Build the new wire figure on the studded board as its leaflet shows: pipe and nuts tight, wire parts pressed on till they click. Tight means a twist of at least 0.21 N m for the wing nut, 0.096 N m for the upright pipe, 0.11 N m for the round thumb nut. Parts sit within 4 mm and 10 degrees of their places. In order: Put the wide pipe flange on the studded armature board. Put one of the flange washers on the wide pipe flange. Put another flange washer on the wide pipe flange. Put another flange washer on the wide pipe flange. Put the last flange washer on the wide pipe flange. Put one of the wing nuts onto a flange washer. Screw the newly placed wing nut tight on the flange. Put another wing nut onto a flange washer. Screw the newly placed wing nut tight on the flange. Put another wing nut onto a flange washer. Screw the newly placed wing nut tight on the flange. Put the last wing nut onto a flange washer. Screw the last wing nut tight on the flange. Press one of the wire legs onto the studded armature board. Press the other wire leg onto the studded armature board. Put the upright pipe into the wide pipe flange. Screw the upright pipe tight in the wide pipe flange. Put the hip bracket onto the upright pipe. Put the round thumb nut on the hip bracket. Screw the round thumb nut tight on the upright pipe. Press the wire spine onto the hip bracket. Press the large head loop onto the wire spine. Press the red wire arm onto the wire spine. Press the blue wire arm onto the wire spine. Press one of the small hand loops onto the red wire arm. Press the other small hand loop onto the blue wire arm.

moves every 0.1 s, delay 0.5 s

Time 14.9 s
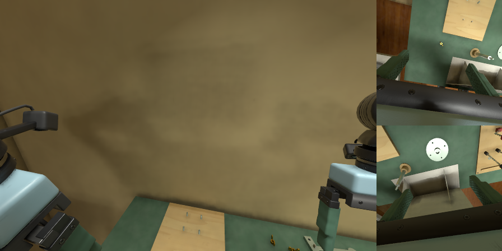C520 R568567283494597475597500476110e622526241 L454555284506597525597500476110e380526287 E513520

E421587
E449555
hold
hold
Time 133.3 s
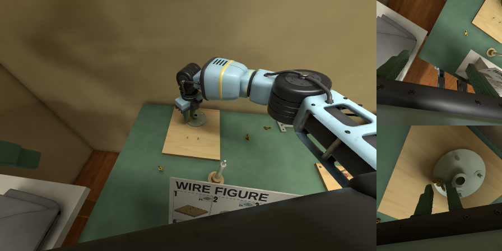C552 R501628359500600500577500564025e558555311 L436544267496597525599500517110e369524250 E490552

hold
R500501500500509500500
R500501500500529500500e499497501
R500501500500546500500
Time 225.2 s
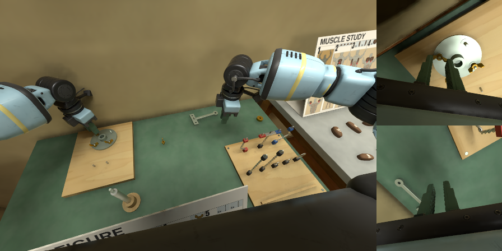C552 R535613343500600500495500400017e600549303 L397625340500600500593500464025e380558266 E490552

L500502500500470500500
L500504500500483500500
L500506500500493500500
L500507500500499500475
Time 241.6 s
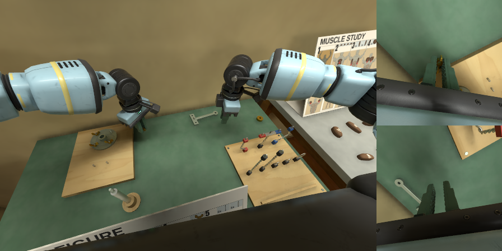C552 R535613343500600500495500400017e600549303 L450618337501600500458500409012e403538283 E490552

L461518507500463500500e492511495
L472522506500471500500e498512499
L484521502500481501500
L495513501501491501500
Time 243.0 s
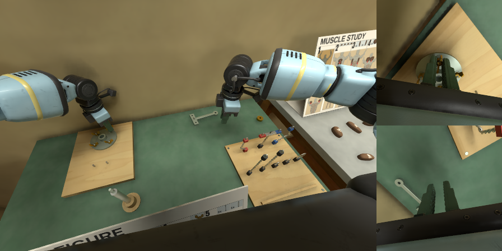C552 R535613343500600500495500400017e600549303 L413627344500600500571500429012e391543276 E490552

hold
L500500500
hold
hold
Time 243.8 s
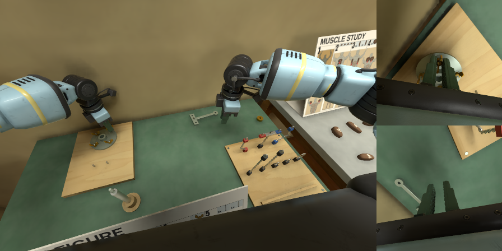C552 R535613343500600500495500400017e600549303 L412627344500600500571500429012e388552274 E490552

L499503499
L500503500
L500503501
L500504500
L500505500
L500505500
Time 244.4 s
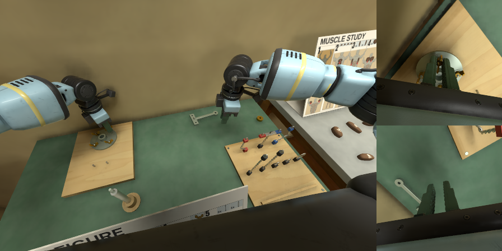C552 R535613343500600500495500400017e600549303 L412627344500600500571500429012e387552273 E490552

L501504500
L501503500
L501503501
L500500500
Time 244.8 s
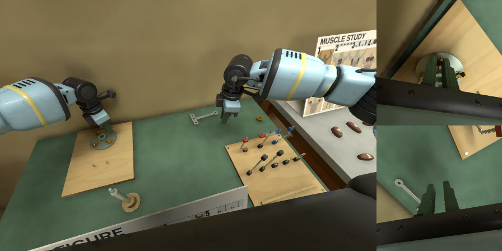C552 R535613343500600500495500400017e600549303 L412629344500600500571500429012e388553273 E490552

hold
hold
hold
hold
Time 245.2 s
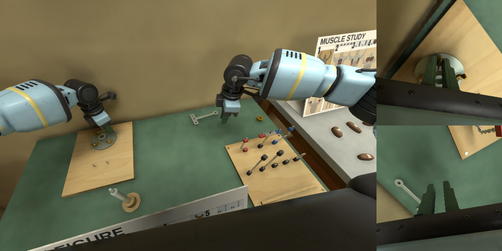C552 R535613343500600500495500400017e600549303 L412630344500600500571500429012e388554273 E490552

hold
L501500501500523499500
L501500501500546499500
L501500501500554499500e501500501
L501500500500555499500
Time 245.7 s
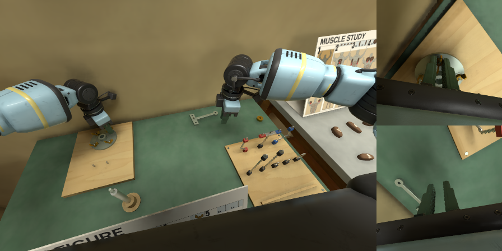C552 R535613343500600500495500400017e600549303 L411630344500600500571500429012e388554273 E490552

L501500500500555499500
L501500500500551499500e501500502
L501500500500532499500
hold
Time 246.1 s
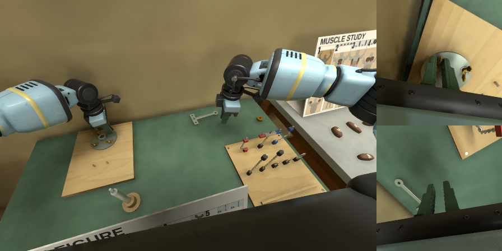C552 R535613343500600500495500400017e600549303 L412630344500600500524500403012e388554273 E490552

hold
L501500500500500500500
L501500500500500500510
L501500500500500500507
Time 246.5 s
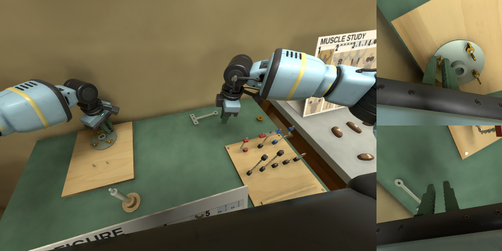C552 R535613343500600500495500400017e600549303 L412630344500600500456500410012e388554273 E490552

hold
hold
L499499500500498500500
L499489500500492500500
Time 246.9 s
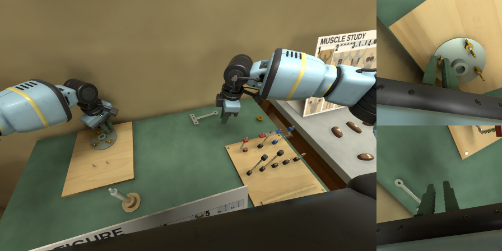C552 R535613343500600500495500400017e600549303 L412630344500600500455500411012e388554273 E490552

L500480501500484500506
L500485501500476500500
L500496500500469500500
L499500500500460500500e500497501
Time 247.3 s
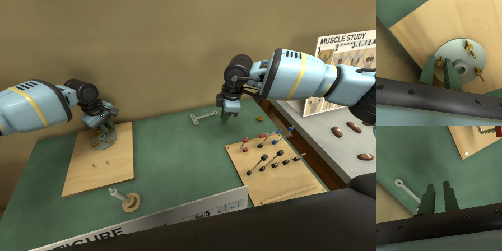C552 R535613343500600500495500400017e600549303 L412630344500600500455500411019e388554273 E490552

L499500500500453500500
L500499500500450501500
L500501499499449501500
L501501500499449500500e502498501
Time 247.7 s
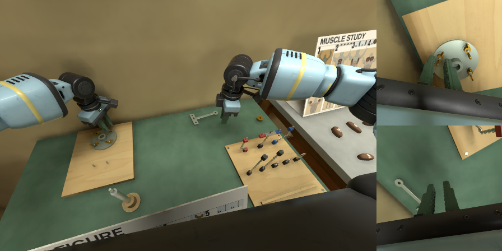C552 R535613343500600500495500400017e600549303 L412624344500600500483500402019e387552273 E490552

L500500500500449500500
L500499500500449501500
L500501499500449501500e500499501
L500500500500448500500
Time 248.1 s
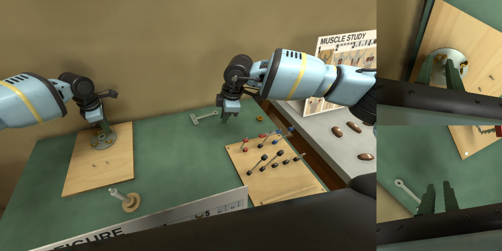C552 R535613343500600500495500400017e600549303 L412624344500600500551500414025e387551273 E490552

L500499501500449500500
L500500500500449501500e501499501
L500501500500451501500
L500501500500464500500
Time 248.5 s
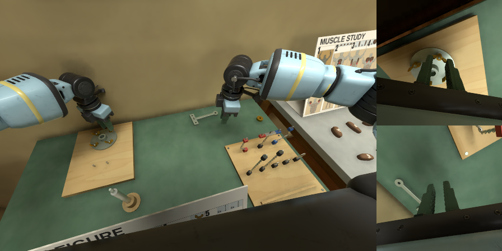C552 R535614343500600500495500400017e600549303 L412625344500600500597500475025e387551273 E490552

L500504500500478500500
L500507500500490500500
L500509500500497500475
L500506500
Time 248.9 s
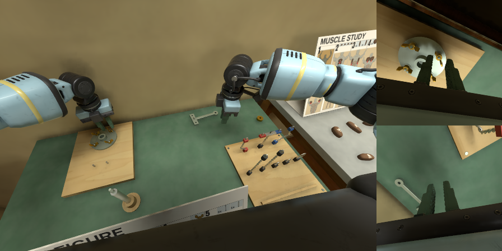C552 R535613343500600500495500400017e600549303 L412624344500600500586500551025e387551273 E490552

hold
hold
L501500500500504500500
L501500500500523499500e500497500
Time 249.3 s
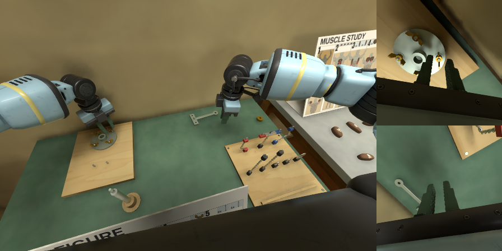C552 R535613343500600500495500400017e600549303 L412627344500600500568500574025e388552273 E490552

L501500500500543499500
L501501500500552500500
L501501500500553499500e500500499
L500501500500554499500
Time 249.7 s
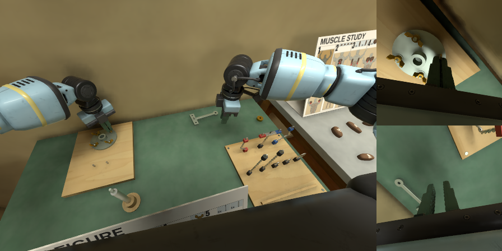C552 R535613343500600500495500400017e600549303 L411628344500600500568500573002e388553273 E490552

L500501500500554499500
L500501500500554500500e500500500
L500501500500553500500
L500501500500553499500
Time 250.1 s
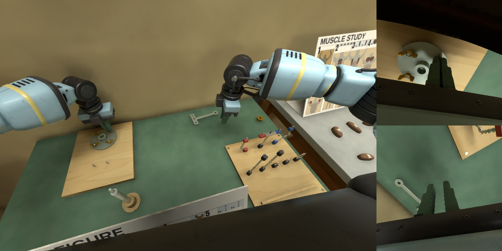C552 R535613343500600500495500400017e600549303 L412628344500600500598500518002e388553273 E490552

L500501500500554499500e500500500
L499501500500554499500
L499501501500553499500
L499501501500553499500e499500498
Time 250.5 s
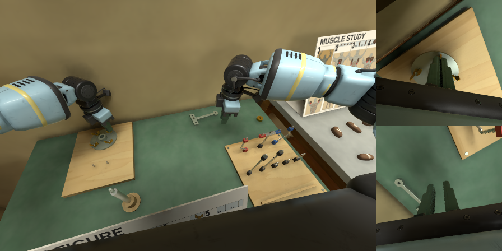C552 R535613343500600500496500400017e600549303 L412628344500600500580500440002e388553273 E490552

L499501501501550499500
L499501501501531499500
L499500501500511499500
hold
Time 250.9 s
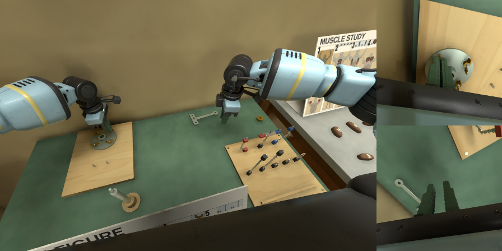C552 R535613343500600500495500400017e600549303 L412628344500600499512499401002e388553274 E490552

hold
L500500500500500500500
hold
hold
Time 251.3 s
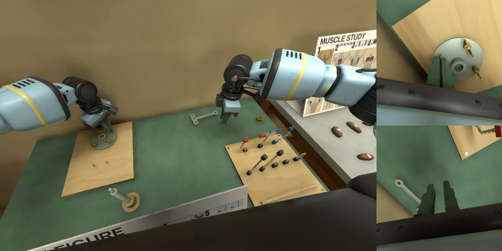C552 R535613343500600500495500400017e600549303 L412628344499600500455500411002e388553273 E490552

hold
L500500500500500500517
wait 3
L500500500500498500506
L500495501500481500500
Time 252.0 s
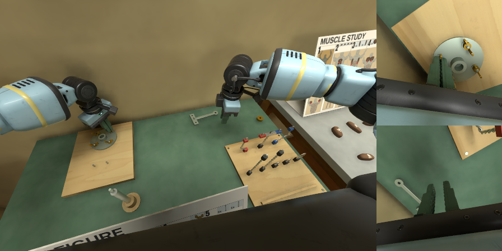C552 R535613343500600500495500400017e600549303 L412628343499600500454500411002e388553273 E490552

L499489501500461500500
L499490501500451500500e499494500
L500496500500449500500e500496501
L500500500500449500500e500499501
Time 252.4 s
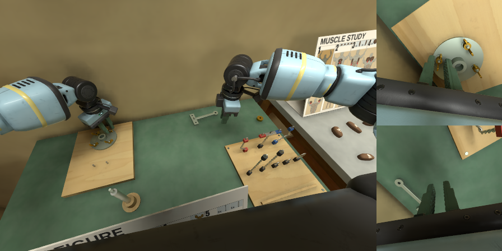C552 R535613343500600500495500400017e600549303 L412628343499600500454500411025e388553273 E490552

L500501500500449500500
L500500500500449501500
L500500500500449501500e501499501
L500500500500449500500
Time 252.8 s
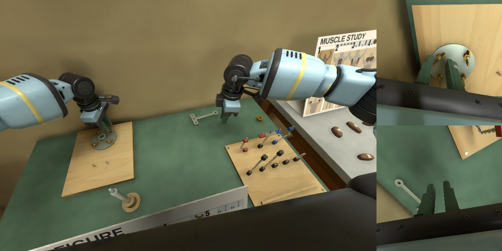C552 R535613343500600500495500400017e600549303 L412625344500600500512500401025e387552273 E490552

L500499500500449500500
L499500500499449500500e501499501
L500500500500449501500
L500500500500449501500
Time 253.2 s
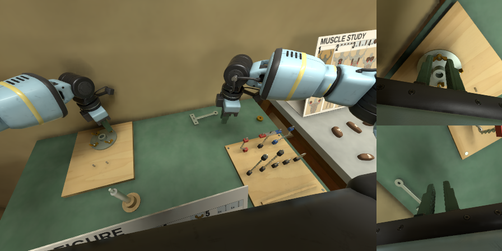C552 R535613343500600500495500400017e600549303 L412625344500600500578500437025e387552273 E490552

L500500500500450500500e500499501
L499501500500461500500
L501503500500476500500
L500506500500488500500
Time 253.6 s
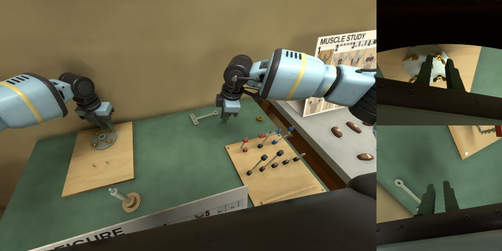C552 R535613343500600500495500400017e600549303 L411625344500600500599500511025e387552273 E490552

L500508500500496500475
L500507500
hold
hold
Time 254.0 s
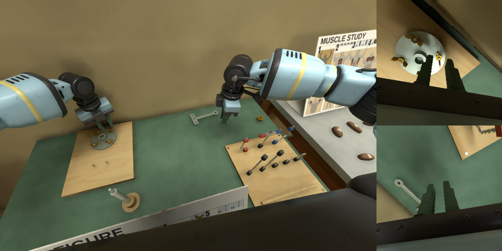C552 R535613343500600500495500400017e600549303 L412625344500600500573500569025e387551273 E490552

L501500500500502500500
L501500500500519500500
L501501500500540500500e501499501
L501501500500551499500
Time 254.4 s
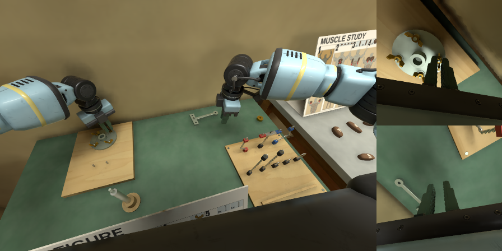C552 R535613343500600500495500400017e600549303 L411628344500600500567500574003e388553273 E490552

L501501500500553499500
L500501500500553499500e500500500
L500501500500554499500
L500501500500554500500
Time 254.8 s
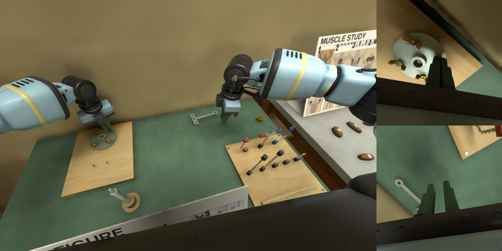C552 R535613343500600500495500400017e600549303 L411628344500600500581500558002e388553273 E490552

L500501500500553500500e500499499
L500501500500554499500
L500501500500554499500
L499501500500553499500e499500499
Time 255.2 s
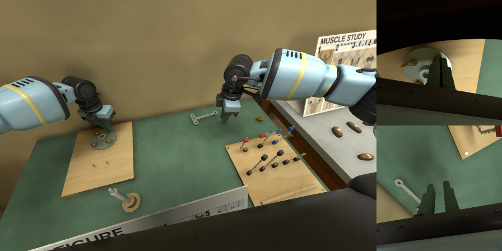C552 R535613343500600500495500400017e600549303 L412628344500600500598500481002e388553273 E490552

L499501501501553499500
L499501501501553499500
L499501501500553499500e500499499
L499501501500536499500
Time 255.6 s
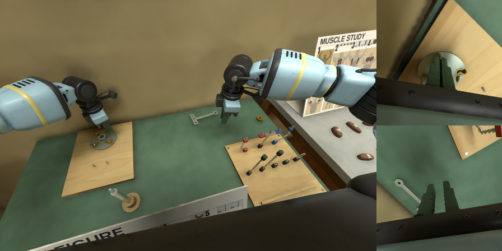C552 R535613343500600500495500400017e600549303 L412628344500600499554499416002e388553273 E490552

hold
L499501501500502499500
hold
hold
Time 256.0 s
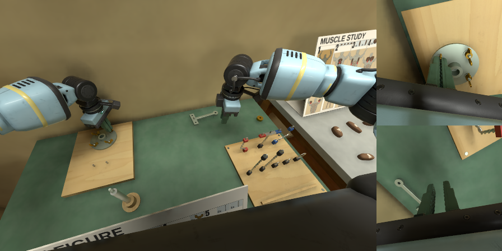C552 R535613343500600500495500400017e600549303 L412628344500600500476500403002e388554273 E490552

L500500500500500500500
hold
hold
hold
